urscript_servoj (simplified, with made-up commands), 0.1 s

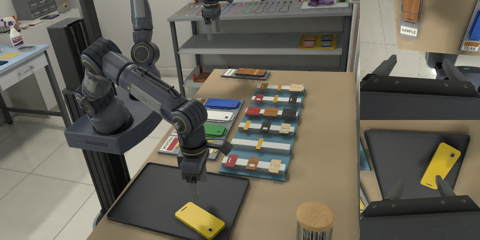R joints 22 42 -1 61 -18 70 -24, 549 -457 73, 0 1 -100, 11 -99 -1, 74. L joints 12 -5 -5 101 -20 78 -13, 332 383 229, 0 0 -100, 1 -100 0, 110. Torso joints 482. Base. Camera 866 -1118 712, -40 77 -50, 91 38 -14
right: servoj([0.3906, 0.7309, -0.0214, 1.0665, -0.3212, 1.2211, -0.4227])
right: rq_move(84)
left: servoj([0.2070, -0.0802, -0.0865, 1.7629, -0.3483, 1.3660, -0.2302])
left: rq_move(0)
set_torso([0.482])
set_base([0.000, 0.000, 0.0000])

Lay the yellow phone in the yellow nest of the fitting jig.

right: servoj([0.4292, 0.8185, -0.0765, 0.8983, -0.2695, 1.2674, -0.2432])
set_base([0.000, 0.000, 0.0003])
